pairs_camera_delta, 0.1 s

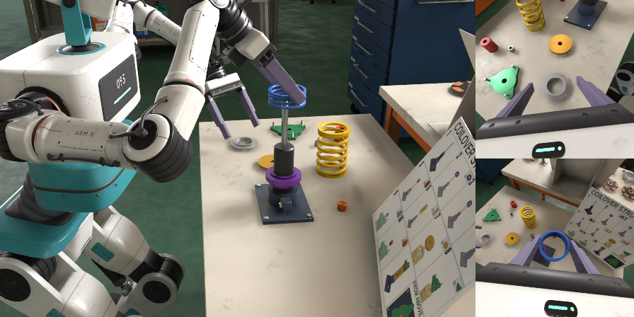R 103 -139 1013, 61 56 56, 37 43 -82, 76. L 12 -92 1510, 44 90 -3, -72 33 -61, 112. Base. Camera 670, -2 -89 -46

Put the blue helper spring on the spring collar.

R: position x=+1 y=-36 z=+36 rotation rx=+0.4 ry=-0.9 rz=-1.0 grip=-9 | L: position x=+0 y=+0 z=+0
